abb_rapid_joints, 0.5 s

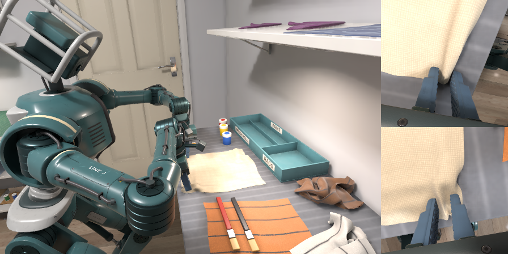R joints 80 39 -84 125 72 -92 84, 388 -111 17, 21 1 -98, 0 -100 -1, 17. L joints 79 33 -81 112 82 -95 -11, 399 91 14, 0 -1 -100, -100 -1 0, 18. Torso joints 268. Base. Camera 345 -774 498, 9 92 -39, 99 -13 -7
T_ROB_R: MoveAbsJ [80.0,39.2,-84.1,124.9,71.5,-92.4,84.4], vmax, fine, tool0;
T_ROB_R: g_MoveTo 17.3;
T_ROB_L: MoveAbsJ [79.0,32.8,-81.4,112.0,82.2,-95.3,-11.3], vmax, fine, tool0;
T_ROB_L: g_MoveTo 17.6;
Set_torso [267.9];
Set_base [0.0,0.0,0.0];

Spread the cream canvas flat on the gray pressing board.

T_ROB_R: MoveAbsJ [79.8,40.8,-83.9,125.4,71.6,-92.0,83.3], vmax, fine, tool0;
T_ROB_R: g_MoveTo 31.0;
T_ROB_L: MoveAbsJ [78.8,33.1,-81.4,113.3,82.2,-95.4,-10.3], vmax, fine, tool0;
T_ROB_L: g_MoveTo 30.2;
Set_base [-0.1,0.1,0.0];
